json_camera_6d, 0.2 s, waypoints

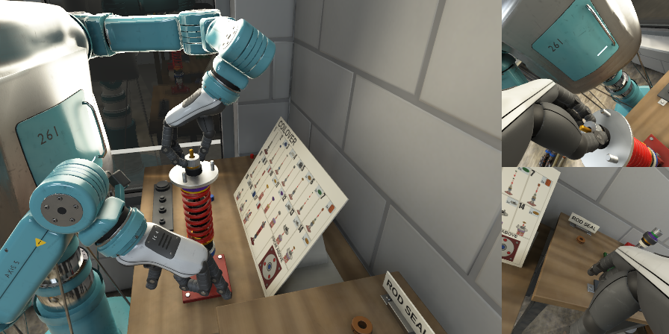R -94 183 491, 2 78 62, 99 8 -14, 72, tips 15 -12 123, 16 105 124, 6 44 74. L -110 -17 610, 1 86 51, 100 -5 8, 15, tips 25 -32 124, 23 -64 126, 4 -61 124. Base. Camera 1329, 0 -86 -51
{"right": {"position": [-0.094, 0.183, 0.491], "rotation": [0.161, -0.619, 0.769, 0.987, 0.083, -0.140], "gripper": 0.072, "thumb": [0.015, -0.012, 0.123], "index": [0.016, 0.105, 0.124], "middle": [0.006, 0.044, 0.074]}, "left": {"position": [-0.110, -0.017, 0.610], "rotation": [-0.092, -0.509, 0.856, 0.996, -0.052, 0.077], "gripper": 0.015, "thumb": [0.025, -0.032, 0.124], "index": [0.023, -0.064, 0.126], "middle": [0.004, -0.061, 0.124]}, "base": [0.000, 0.000, 0.000]}

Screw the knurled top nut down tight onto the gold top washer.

{"right": {"position": [-0.094, 0.183, 0.492], "rotation": [0.161, -0.619, 0.769, 0.987, 0.083, -0.140], "gripper": 0.072, "thumb": [0.015, -0.012, 0.123], "index": [0.016, 0.106, 0.124], "middle": [0.006, 0.044, 0.074]}, "left": {"position": [-0.110, -0.018, 0.610], "rotation": [-0.031, -0.511, 0.859, 0.999, -0.021, 0.024], "gripper": 0.001, "thumb": [0.010, -0.060, 0.112], "index": [0.021, -0.047, 0.120], "middle": [0.005, -0.050, 0.118]}, "base": [0.000, 0.000, 0.000]}
